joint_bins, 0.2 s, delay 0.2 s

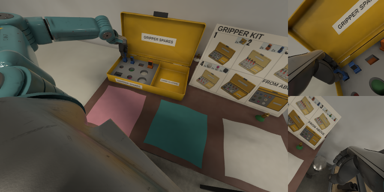R joints 105 62 -89 83 -97 60 -165, 619 -391 182, 0 0 -100, 99 13 0, 40, tips 15 19 124, 21 74 125, 4 74 125. L joints 111 88 -113 100 57 -50 56, 502 549 77, 5 0 -100, -88 -48 -4, 10, tips 15 -33 125, 22 -57 126, 4 -58 125. Torso joints 253. Base. Head 43 54. Camera 144 49 477, 43 40 -81, 68 -73 0

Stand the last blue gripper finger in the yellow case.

128 128 128 128 128 128 128 107 128 128 128 128 128 128 128 128 128 127 128 128 128 127 129 129 0 128 127 127 128 128 128 128 128 128 128 128 128 128 128 128
